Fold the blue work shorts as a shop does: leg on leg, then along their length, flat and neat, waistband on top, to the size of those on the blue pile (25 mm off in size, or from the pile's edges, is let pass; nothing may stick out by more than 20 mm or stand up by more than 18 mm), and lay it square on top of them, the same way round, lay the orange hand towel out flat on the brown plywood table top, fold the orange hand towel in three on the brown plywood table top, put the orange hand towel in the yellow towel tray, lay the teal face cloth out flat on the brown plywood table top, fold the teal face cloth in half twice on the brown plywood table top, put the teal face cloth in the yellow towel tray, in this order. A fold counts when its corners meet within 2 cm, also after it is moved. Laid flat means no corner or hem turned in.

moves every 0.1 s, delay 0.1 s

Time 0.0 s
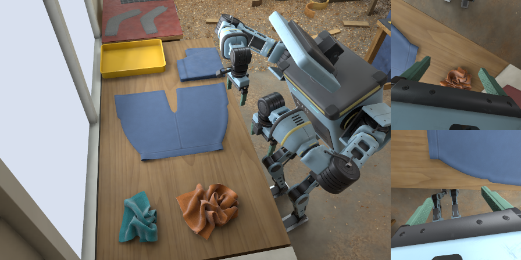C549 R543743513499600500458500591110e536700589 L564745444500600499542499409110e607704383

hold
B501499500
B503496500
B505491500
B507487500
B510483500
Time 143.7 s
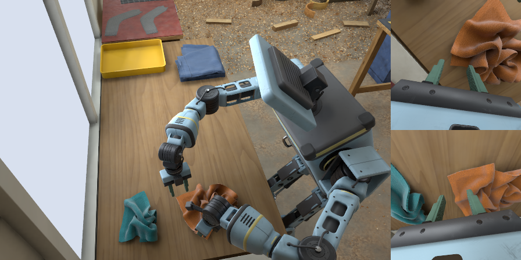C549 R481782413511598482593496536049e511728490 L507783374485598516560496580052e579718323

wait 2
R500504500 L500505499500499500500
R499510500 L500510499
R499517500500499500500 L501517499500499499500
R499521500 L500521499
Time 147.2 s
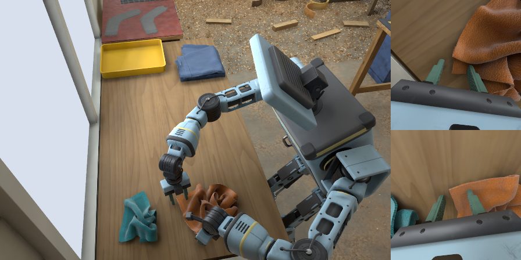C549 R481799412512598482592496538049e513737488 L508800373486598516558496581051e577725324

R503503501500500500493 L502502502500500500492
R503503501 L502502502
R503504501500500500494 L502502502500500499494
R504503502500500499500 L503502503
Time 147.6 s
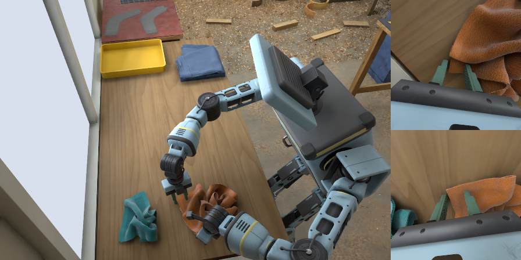C549 R482799413512598483592496538032e513736489 L508800374486598516557495582032e577725324

R504504502500500499494 L502502503501500499493
R504504502501500499500 L502502504
R503504502501500499494 L502503503501500499494
R504503502501500498500 L503503504
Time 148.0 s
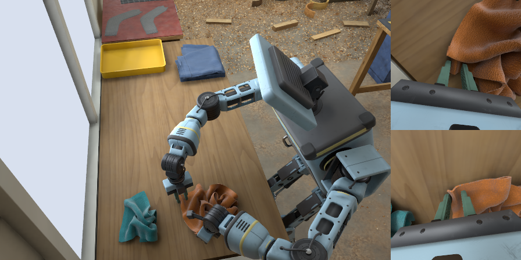C549 R483799413513598483592494538020e512737490 L509800376487598517557494582019e577725324

R503504502501501498494 L502503503502500499494
R504504501501500497500 L502503503502500498500
R503503501501500497495 L502503502502500498496
R503503501501500497500 L502503503502501498500
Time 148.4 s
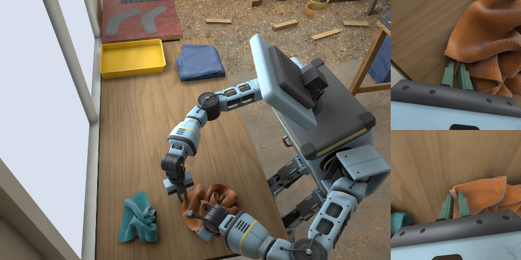C549 R485799414517597484592490538008e512737490 L510800377489598519557491582008e577726324

R502504501 L502503502502500499500
L502503502501500499500
L501503501
R501503501
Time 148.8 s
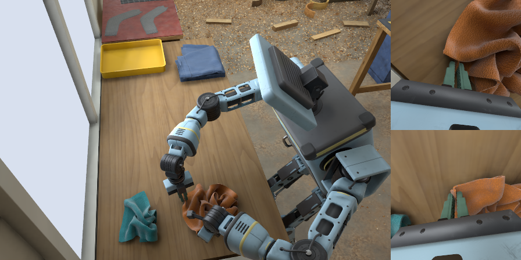C549 R485799414518597485592489538008e513737489 L510800378490597521557488581008e577726324

hold
R501504500
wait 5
R501503500
hold
hold
R501504500
hold
hold
hold
L500504501
hold
L501503501
hold
hold
L500503500
R500503500
hold
R501504500
hold
hold
hold
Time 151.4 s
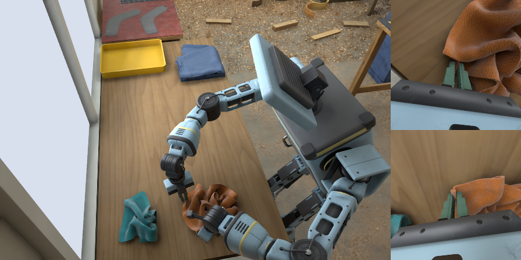C549 R485799414518597485592489538008e513737489 L510800378490597521557488581008e577726324

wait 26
R500497501500500501500 L501497498499502501500
R500489502499500502500 L501488496498505502500
R501479503498501504500 L500478495497508504495
R501472505498501505495 L499471495496510504500
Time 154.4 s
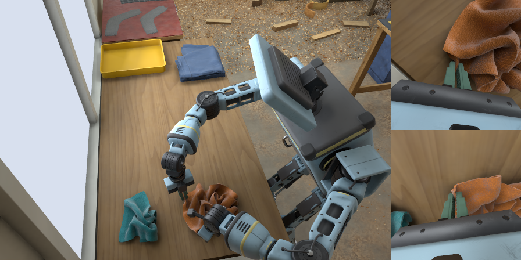C549 R485796415516597484592491538006e512736491 L510797377489597520561491578007e578725324

R502470508499500504500 L499468497496513503500
R502471510499500503500 L499470500498515503500
R503471511499500502500 L499471501498516503500
R504471513499500502500 L499472501498516502500
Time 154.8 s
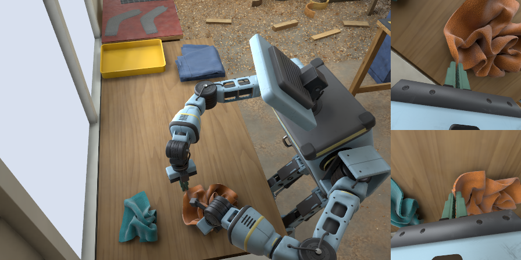C549 R486783418510598482593498537004e510729499 L510784376488598518576498565004e579720322

R505471514499500502500 L499472502498516502500e499486502
R504472515499500502500 L499471503499515502500e498485503
R504471515499500503500 L499471503499514502500
R505471515 L499471502498513502500
